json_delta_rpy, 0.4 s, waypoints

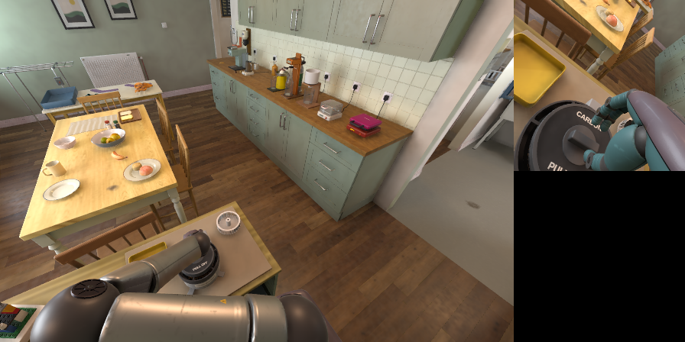R 510 129 970, 1 0 -100, 100 4 1, 34, tips 15 22 124, 24 72 125, 6 71 125, -10 40 66, -21 39 59. Base. Camera 16 114 1765, 66 -38 -65, -49 -87 0

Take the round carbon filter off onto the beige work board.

{"arm": {"position": {"x": -0.3, "y": 0.2, "z": -39.5}, "rotation": {"roll": -0.1, "pitch": 0.4, "yaw": 0.1}, "grip": 0.36, "thumb": {"thumb_x": 0.5, "thumb_y": -0.3, "thumb_z": -0.2}, "index": {"index_x": 0.0, "index_y": 0.1, "index_z": 0.0}, "middle": {"middle_x": 0.0, "middle_y": 0.1, "middle_z": 0.0}, "ring": {"ring_x": 0.0, "ring_y": 0.0, "ring_z": 0.1}, "little": {"little_x": 0.3, "little_y": 0.0, "little_z": 0.1}}, "base": {"forward": 0.0, "left": -0.1, "turn_left": 0.0}}
